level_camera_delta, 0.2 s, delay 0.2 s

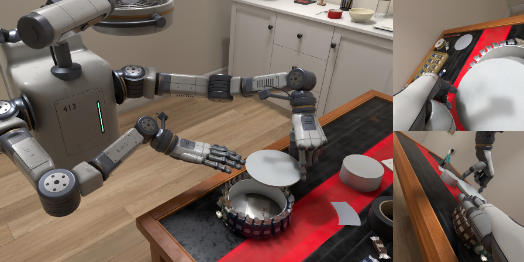R 35 626 749, 37 93 -3, 92 -37 -12, 30, tips 55 104 75, 27 143 97, 5 154 101, -17 145 97, -40 123 85. L 267 566 714, 0 100 -1, -9 1 100, 58, tips 13 4 124, 14 -94 127, 6 -44 74, -10 -40 66, -20 -36 58. Camera 1423, 0 54 84, 100 0 0

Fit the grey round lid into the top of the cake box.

R481500490498520501501t500500499i500500500m500501498r500500500l500500500 L469499451499520500499t502499501i501501500m500500500r500500500l500500500
